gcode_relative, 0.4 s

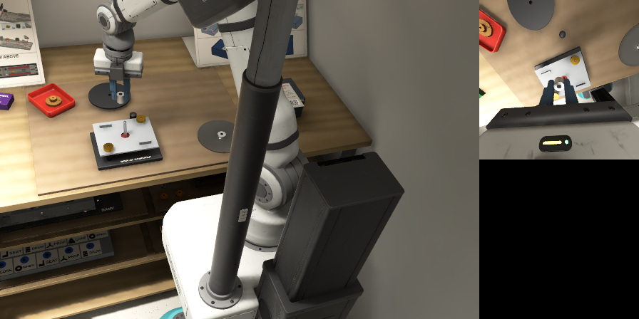R 481 243 167, 0 0 -100, -30 -95 0, 19. Base. Camera -541 402 981, 63 -33 -70, -34 -93 13

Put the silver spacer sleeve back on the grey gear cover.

G91 G1 X-32.0 Y-1.1 Z-3.0 A-0.3 B-0.1 C15.2 S0.0
